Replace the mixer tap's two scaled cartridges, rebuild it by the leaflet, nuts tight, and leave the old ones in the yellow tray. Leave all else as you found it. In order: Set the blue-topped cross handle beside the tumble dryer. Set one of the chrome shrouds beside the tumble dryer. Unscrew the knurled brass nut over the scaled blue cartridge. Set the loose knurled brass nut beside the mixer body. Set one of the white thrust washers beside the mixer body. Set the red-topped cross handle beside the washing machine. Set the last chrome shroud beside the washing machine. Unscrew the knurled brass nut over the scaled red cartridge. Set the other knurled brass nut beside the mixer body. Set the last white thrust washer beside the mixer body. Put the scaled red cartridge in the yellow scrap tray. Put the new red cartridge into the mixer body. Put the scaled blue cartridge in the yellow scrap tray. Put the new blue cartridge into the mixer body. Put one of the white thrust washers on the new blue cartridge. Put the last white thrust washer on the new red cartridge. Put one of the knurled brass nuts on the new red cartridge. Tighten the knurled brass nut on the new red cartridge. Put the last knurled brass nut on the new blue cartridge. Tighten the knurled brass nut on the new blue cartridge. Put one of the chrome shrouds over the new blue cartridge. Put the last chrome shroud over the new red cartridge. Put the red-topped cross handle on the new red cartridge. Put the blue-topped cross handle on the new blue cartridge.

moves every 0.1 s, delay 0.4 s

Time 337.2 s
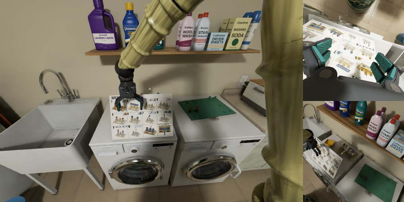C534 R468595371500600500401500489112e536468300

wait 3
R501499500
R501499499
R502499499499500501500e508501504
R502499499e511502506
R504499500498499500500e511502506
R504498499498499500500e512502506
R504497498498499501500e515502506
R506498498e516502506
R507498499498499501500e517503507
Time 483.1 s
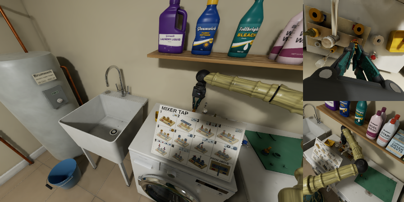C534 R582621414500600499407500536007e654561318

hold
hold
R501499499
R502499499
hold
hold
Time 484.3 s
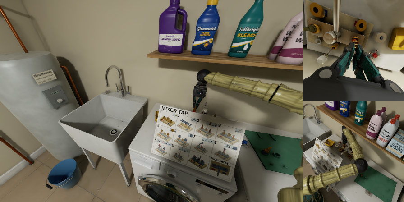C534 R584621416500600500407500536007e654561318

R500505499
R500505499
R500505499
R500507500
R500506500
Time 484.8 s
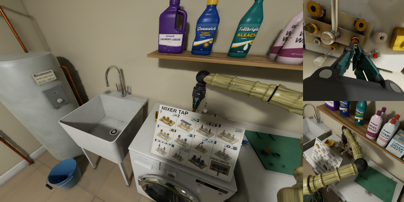C534 R583623416500600500407500536007e654561319

R500504499
R500504499
R500504500
R500505500
R500504500
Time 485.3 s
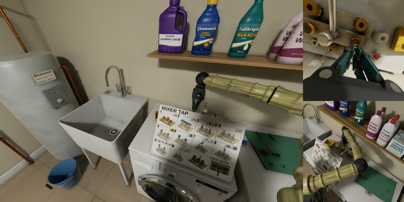C534 R583627416500600500407500536007e654562319

R500504499
R500504499
R500504499
R500504500
hold
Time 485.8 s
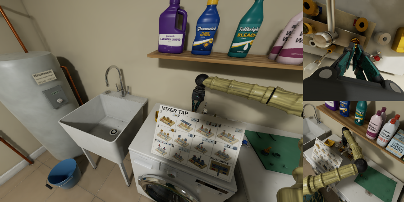C534 R583629416500600500407500536007e654563319

hold
R500502500500500500533
R500500500
hold
hold
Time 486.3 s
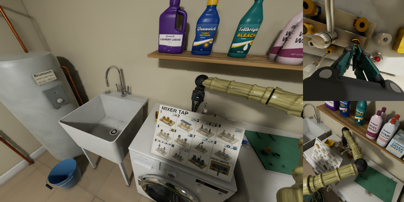C534 R583630416500600500407500536007e654563319

hold
R499498499
hold
hold
hold
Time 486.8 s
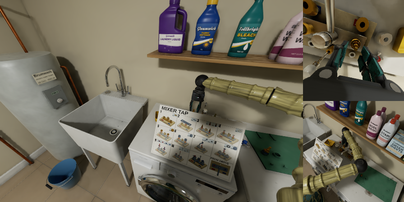C534 R583630416500600500407500536040e654563319

R500485500e500500500
R501471498
R507467491
R514472483
R524484473
R533495467e525510465
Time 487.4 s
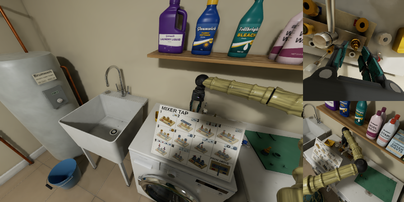C534 R583628416500600500407500536040e654563319

R543501473e524514465
R548503483499500500500e520511468
R548504494e514508476
R543505501e509507484
R530511503e505508492
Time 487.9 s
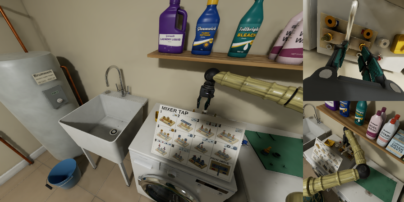C534 R594616406500600501407500536040e663562306

R516516502
R506512501
hold
hold
hold
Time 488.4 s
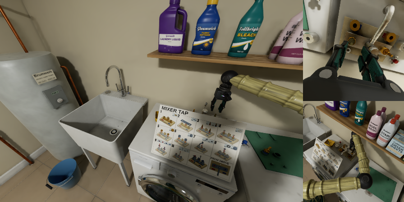C534 R617620402499600500407499536040e670567294

hold
hold
hold
R498499500
hold
hold
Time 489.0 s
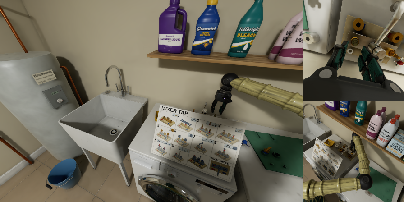C534 R619623403500600500407500536040e671568294

hold
R499505499
R499511499
R499514500
R499513500
R499510500
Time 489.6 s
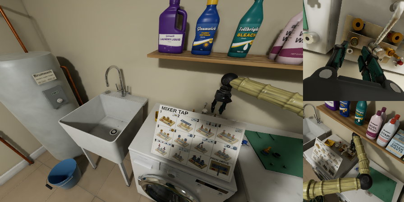C534 R618623403500600500407500536040e670568294

R499506499
hold
hold
R500499500500500500460
hold
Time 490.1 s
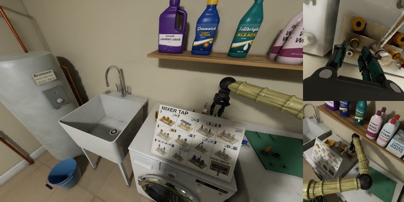C534 R618630403500600500407500536040e670569294

hold
hold
hold
hold
hold
hold
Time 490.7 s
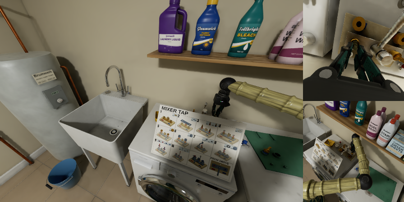C534 R619630403500600500407500536007e671569294

R498485500
R498470498
R495467492
R491473484
R485484470
R481494458
R477497452e511510475
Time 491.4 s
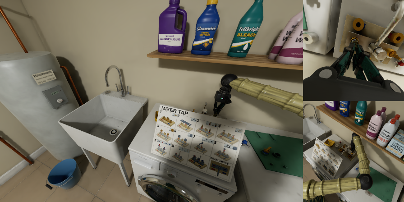C534 R618622402500600500407500536007e670568294

R472494454e508510481
R465486463
R459479474
R453480491
R449488505
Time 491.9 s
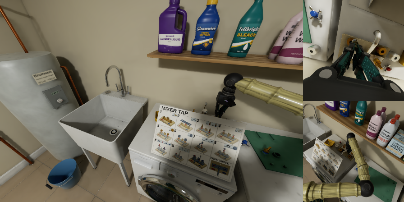C534 R609616383500600501407500536007e675569284

R447496515
R447500518e476484544
R447503519
R448506520
R449508521e469488542
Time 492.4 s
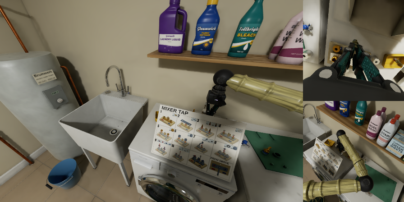C534 R583608377501600500407501536007e669562295

R450510522e468492541
R453514525e466495540
R457517531e464496539
R464520537e466502536
R471522541e467505533
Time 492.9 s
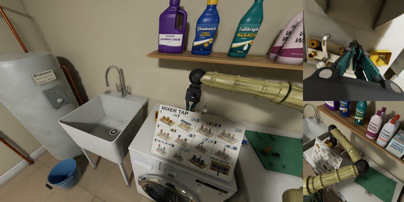C534 R558611387500600499407501536007e657556314

R477524544e468507530
R480524545e469508527
R484521538e474509522
R488515529e480507516
R494508516e490504508
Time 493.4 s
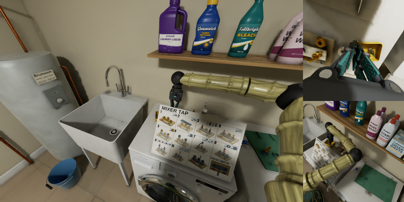C534 R538622405500600499407501536007e638555334

hold
R500500500501500500500
hold
R500501500
R500508500
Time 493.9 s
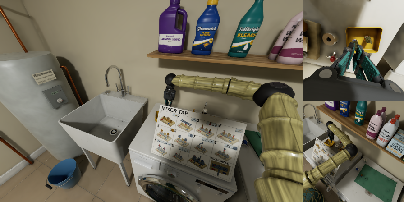C534 R532630420500600499407500536007e625559345

R500516500
R499520500
R499520500e501510501
R499516499e501510501
R500511499
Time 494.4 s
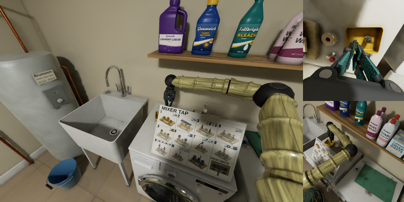C534 R532633420500600500407500536007e625559345

R500504500
hold
hold
R500501500500500500533
hold
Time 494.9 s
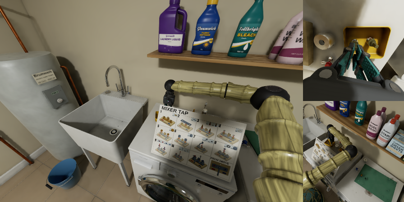C534 R532641420500600500407500536007e625563346

hold
hold
hold
hold
hold
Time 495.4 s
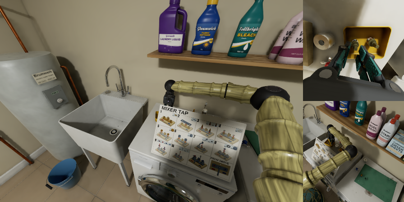C534 R532641420500600500407500536037e625564346

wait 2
R499485499
R501471499e503489496
R507461495501499499500e507484492
R516461490500497499500e515485486
R529469484500495500500e527492478
R539482478500493500500
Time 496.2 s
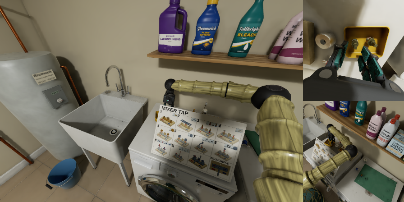C534 R532637420500600500407500536040e625562345

R545492475499492500500
R545495475499492500500e538506466
R546496474499492500500
R547497474499492500500
R546497474499492500500
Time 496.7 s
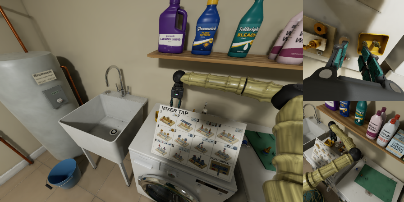C534 R546622412500600501404500527040e636557336

R546498474499492499500e531512462
R546499474499492499500
R546501474499492500500
R546501474499492500500
R545502474500492499500
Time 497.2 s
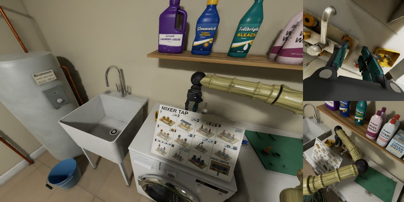C534 R571620399500600501401499513040e656559316

R545503474500491499500
R546504474499491499500
R546505474499492500500
R545506475499492500500
R545507475500492499500
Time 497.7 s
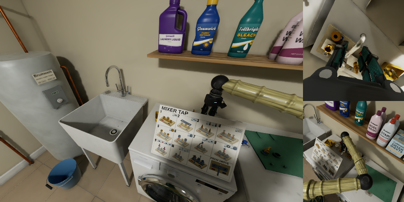C534 R596620385500600501400500498040e671567293

R544508475500492499500
R544509474499492499500
R544510475499492500500
R544510476500493500500
R545510475500492499500e503517461
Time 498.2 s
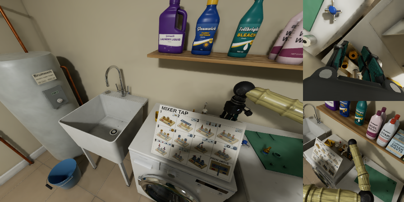C534 R621624372500600501402500482040e680576269

R545510475500492499500e502513461
R542509476500493499500e500513465
R535507480499494499500
R525504485500495499500
R513503492
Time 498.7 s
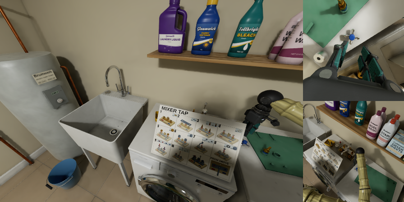C534 R646629358500600501406500467040e683588246

R502500497500499499500
R497498500
hold
hold
hold
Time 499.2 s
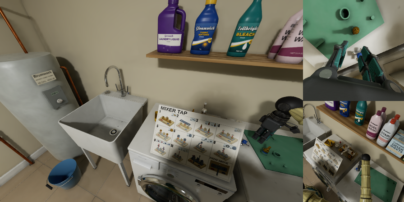C534 R659633350500600501409500459040e681593233

R496499500
R495499500
R495499499
hold
R499500500
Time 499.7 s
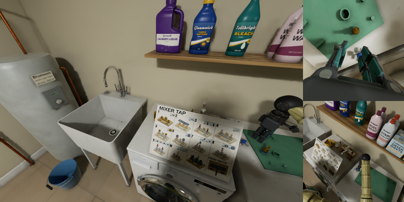C534 R656632350500600501409501459040e679593233

hold
R501501500
R504502497499504501500
R508502493499509501500
R511503490500514500500
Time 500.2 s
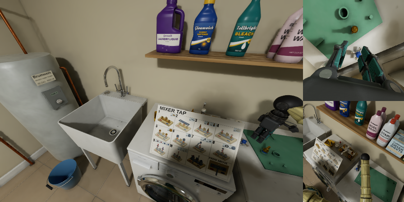C534 R656632350501600501409501459040e680592233

R513504488500516500500
R514504488500516500500
R513506489500515500500
R509511493500511500500
R505517496500506500500
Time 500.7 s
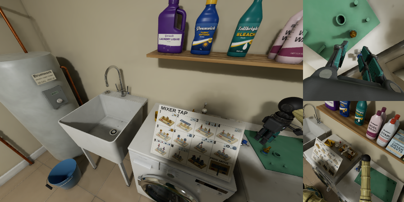C534 R662632347500600500404500474040e682593230

R501514499
R499507499
R498502500
hold
hold
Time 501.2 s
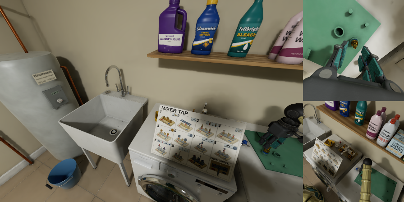C534 R667638343500600500400500493040e682596224

R497498500500500500460
R497498499
hold
hold
hold
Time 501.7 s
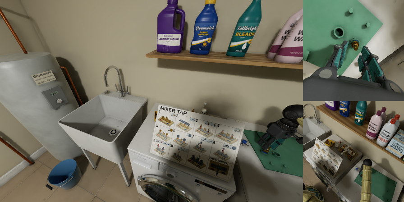C534 R665640343500600500400500493040e679596224

hold
R498499500
hold
hold
hold
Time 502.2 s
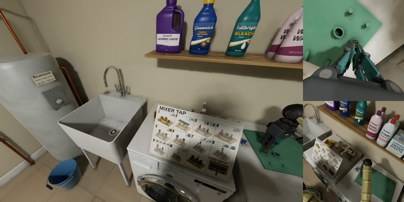C534 R664640342499600500400499493007e678596224

hold
hold
R501501500
R502502500
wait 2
R500498500
R500486500500500499500
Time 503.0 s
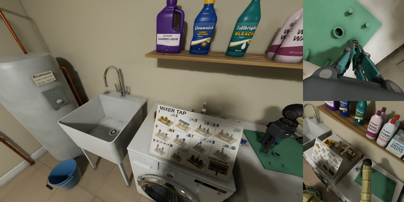C534 R664639342500600500400500493007e678596224

R500471501
R498459503500497499500
R493454506500491500500
R484462515499478500500
R475473524499465500500
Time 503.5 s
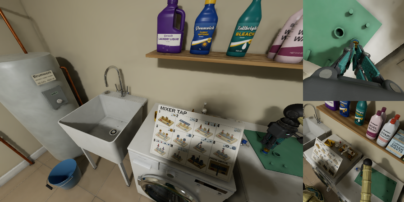C534 R666637342500600500400500493007e679596224

R469482530500457500500
R467487532500454500500
R466490532500453500500
R466493532500453500500
R466496532500453500500
